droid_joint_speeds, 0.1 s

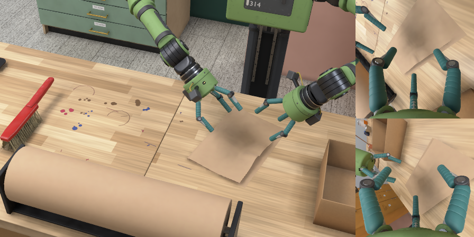R joints 98 37 -110 87 -43 32 -22, 577 -16 127, 22 76 -61, 75 -54 -39, 101. L joints 93 39 -99 78 127 -67 85, 538 97 107, -8 -58 -81, -83 49 -27, 85. Torso joints 694. Camera 1583 137 1021, -71 -21 -67, -30 95 2

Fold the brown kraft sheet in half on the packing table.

[0.03, 0.04, -0.45, 0.61, -0.34, -0.74, 0.36, 0.10, 0.02, 0.11, -0.02, 0.13, 0.07, 0.18, 0.55, 0.20, 0.000]
